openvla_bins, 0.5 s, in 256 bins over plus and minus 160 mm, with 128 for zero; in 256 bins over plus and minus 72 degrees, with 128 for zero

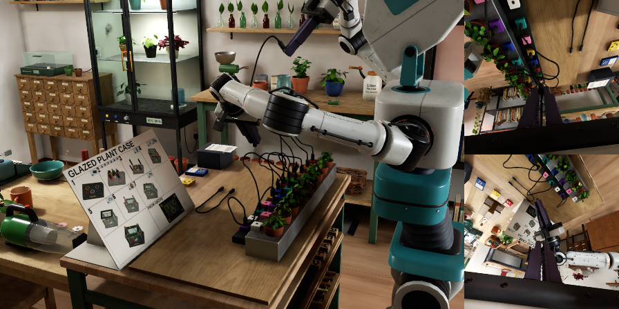R 163 -299 1407, -62 78 9, 25 31 -92, 4. L 68 -48 1504, 34 50 80, -88 -13 46, 12. Base. Camera 721, -3 -94 -33

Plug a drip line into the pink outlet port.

126 144 142 128 128 129 1 140 150 131 126 128 129 0 128 128 128
